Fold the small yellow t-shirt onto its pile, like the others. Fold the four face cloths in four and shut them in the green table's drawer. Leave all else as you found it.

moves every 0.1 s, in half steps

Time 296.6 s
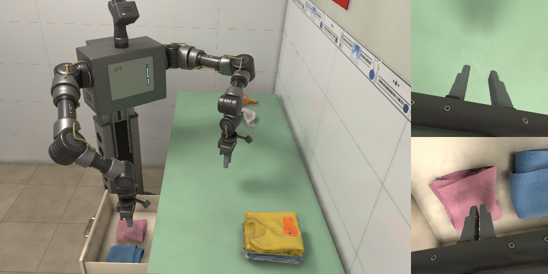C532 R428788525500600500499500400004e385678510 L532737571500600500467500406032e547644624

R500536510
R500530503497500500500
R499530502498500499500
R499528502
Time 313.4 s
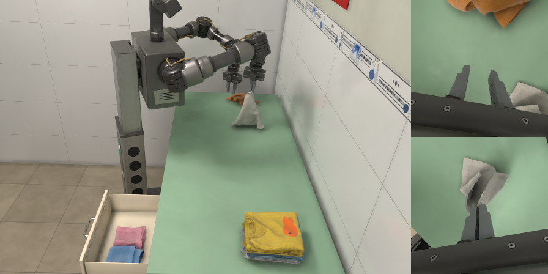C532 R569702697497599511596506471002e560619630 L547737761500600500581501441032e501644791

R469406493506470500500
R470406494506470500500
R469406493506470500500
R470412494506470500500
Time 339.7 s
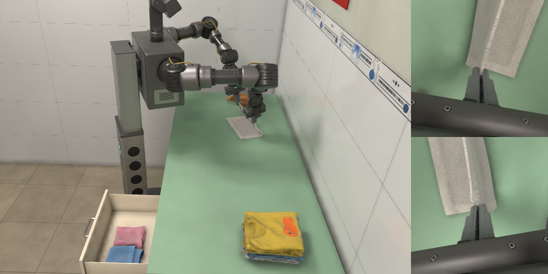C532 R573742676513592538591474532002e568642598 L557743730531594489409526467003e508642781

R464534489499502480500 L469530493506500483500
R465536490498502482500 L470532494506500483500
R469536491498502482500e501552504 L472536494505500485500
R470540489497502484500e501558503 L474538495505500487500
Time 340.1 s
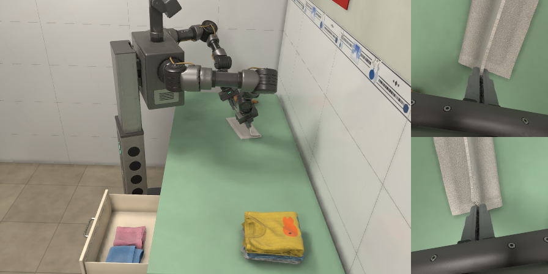C532 R567748675524590537588464531002e568648600 L552749729541591492412536469003e508648782

R474540491499502485500e499550508 L479538494504500489500
R481536493498504489500 L482532496
R485530495 L486528497502500494500
R489526496497502497500 L490522499
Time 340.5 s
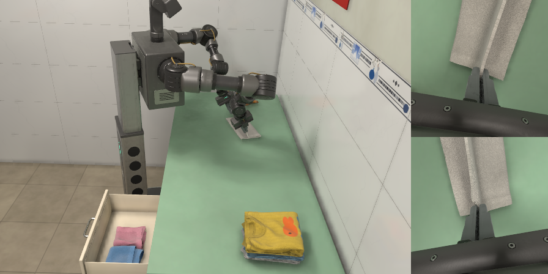C532 R563755673530588536586459530002e568656602 L548755728545589494414541469003e508654782

R489526496497502497500 L492524499
R489526496 L492522497501500498500
R492522497497502497500 L492522499e492530504
R494516498 L494514500e492524504
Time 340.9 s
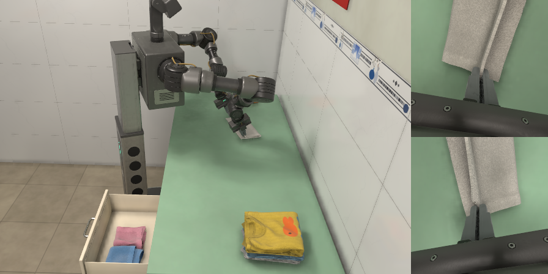C532 R562760673532589534586458530002e568660604 L547760727546589494414542469003e507659782

hold
hold
hold
R495502496501500496500 L494500498502500494500
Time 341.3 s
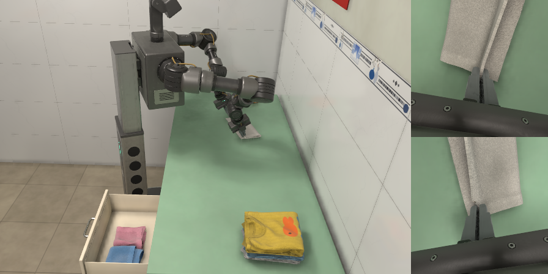C532 R561760673532589534586458530002e568661605 L547760727546589494415542469003e506660783

R491502497503500492510e498522489 L491502497503500492510
R487500495502500494508 L486500497503500492508
R487496495501500496520 L488496498503500497519
R489494494 L487494495
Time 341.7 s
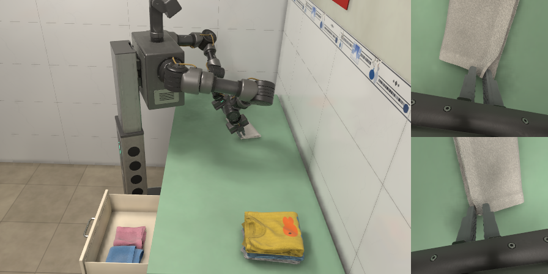C532 R559760672535587535584455530012e567664604 L544760727549587496416546470012e506662783

R487494495500500500512 L487494493500500500511
R483492494499500502500 L483492494499500502500
R479488494499500504513 L479490494499500504500
R477486492499500504500 L477488492498500506500
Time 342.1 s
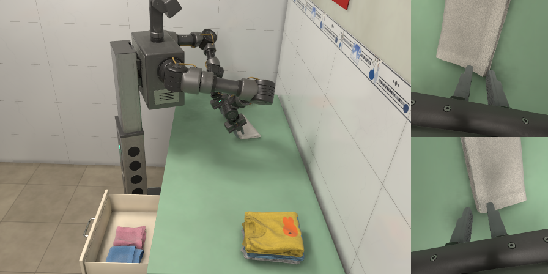C532 R556758671534588534585456530025e568663604 L541758726548588495415544470024e507661782

R479486493498502506507 L477486492498500506504
R489478496496510511500 L480476501498496512500
R499468502493520519507 L483466513496492518500
R509458505494526523500 L488458521496490522500
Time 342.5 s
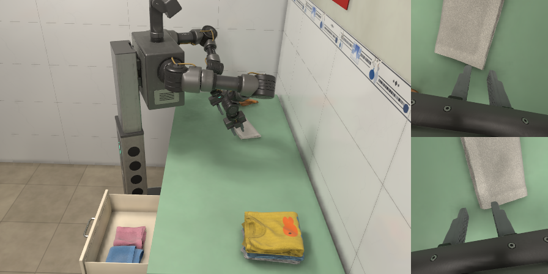C532 R554754670528591530590464524039e568658607 L538753726540591494413536466028e507656783

R511456504492528523506 L487458525496488524504
R511456504492528523500 L488458523496488524500
R509460505494528521503 L488460521496488524500
R508474513495532520500 L491470526498486518500
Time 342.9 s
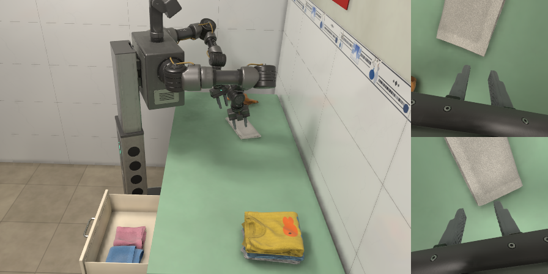C532 R556747671520595522597477510048e568648610 L535747730528596494411523460032e506646785

R507488522495536513504 L496480530499484515500
R506496530496538511500 L498486535499480510500
R504498531497538509504 L500488536499480510500
R504498531496540511500e494494547 L498488535500480511500e490480509
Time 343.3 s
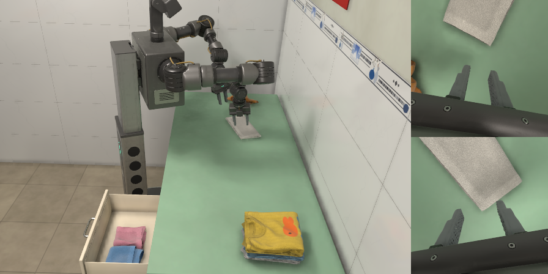C532 R557745677516598514598486483056e568646617 L535743737520598496416515448032e503642788

R504498529496540511504 L497488531500480511500e494480504
R506498530497540509500 L499488533500480511500
R504498529497540509504 L498490535499480510500
R504498529497540509500 L498490535499480508500
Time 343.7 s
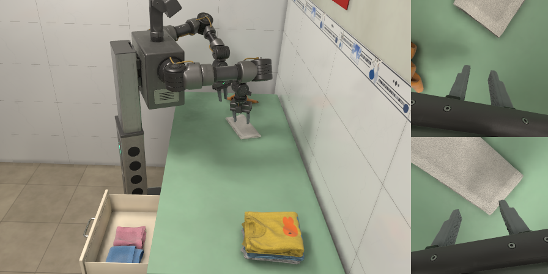C532 R558745682512599508590492458064e566646626 L535741744513599498423509437032e501639790

R504498529497540509504 L496488535501480509500
R504500529497540509500 L497488533500480511500
R504498529496540511504 L499488533500480511500
R506498530496540511500 L499488533499480510500
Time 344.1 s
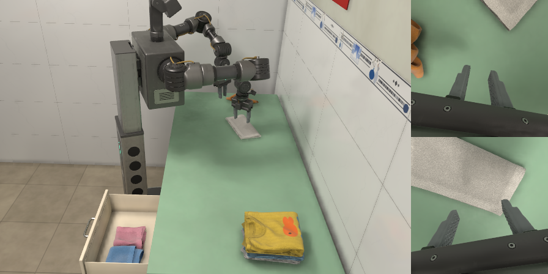C532 R559744688507600503577497436072e565647632 L534739750507600500431505427032e499637792

R506498530497538509504 L499488533499480508500
R504498531497538509500 L498488535500480511500
R503498527497536509500 L499488534500480511500
R502498518498526506500 L499492521
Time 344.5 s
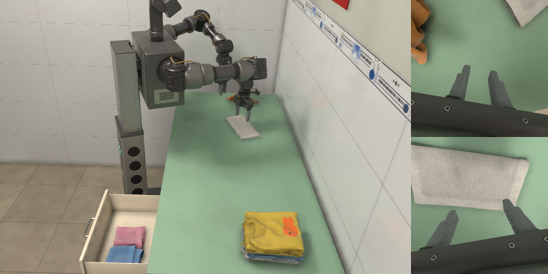C532 R560744693501600500561499421076e563649638 L534737756501600500440501420032e497636794

R502500507
R499500502500502500500
hold
hold
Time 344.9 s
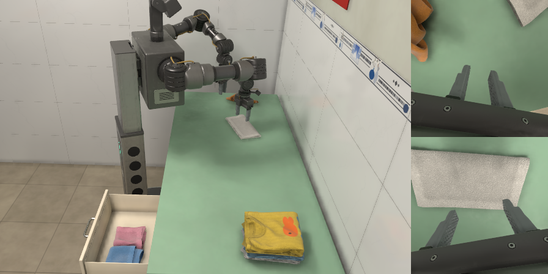C532 R560744694500600500557500418076e562650639 L534736757500600500442500419032e496636794

R500518506500510500500
R501538515500522500500
R500552519500528500500
R500552519500530500500
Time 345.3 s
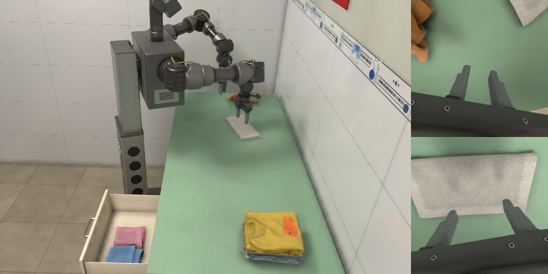C532 R560751696500600499545500411076e561655641 L534736757500600500442500419032e497636794

R498552518500530500500
R498548516501528498500
R499538510501518498500
R498528506
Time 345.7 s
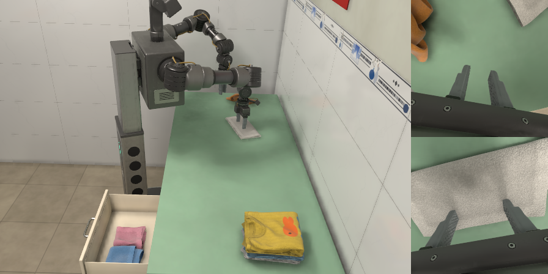C532 R560759699500600499531499405076e559662645 L534736757500600500442500419032e497635794

R499520502
R500518500
R501518498
R501518498
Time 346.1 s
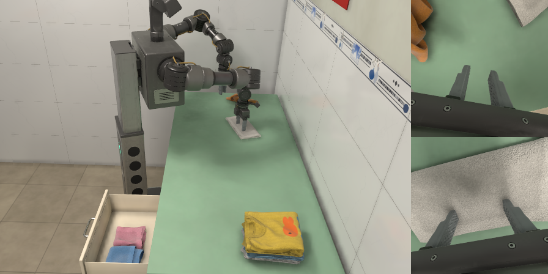C532 R560763699500600500531499405076e558665646 L534736757500600500442500419032e497636794

R500512500
hold
hold
R500506500500500500492
hold
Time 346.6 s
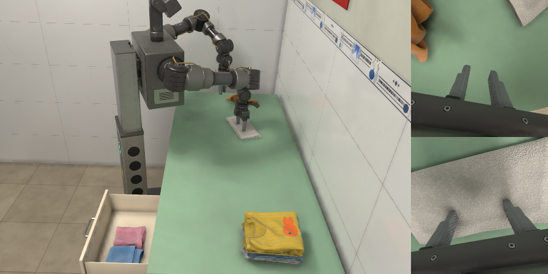C532 R560763699501600500531500405076e558666646 L534736757500600500442500419032e497636794

hold
hold
R501506498499500502497
hold
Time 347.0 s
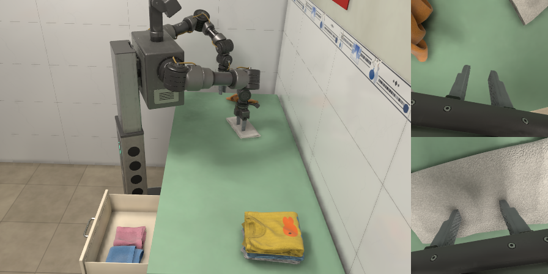C532 R560763699500600500531500405066e558666646 L534736757500600500442500419032e497636794

R501506498500500500494
R500504500500500500500
R500504500500500500497
hold
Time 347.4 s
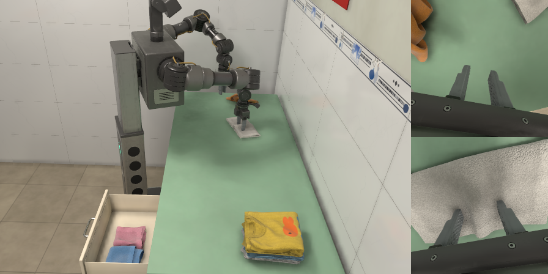C532 R560763699500600500530500405057e558666646 L534736757500600500442500419032e497636794

hold
R498506499500500500493
hold
hold
hold
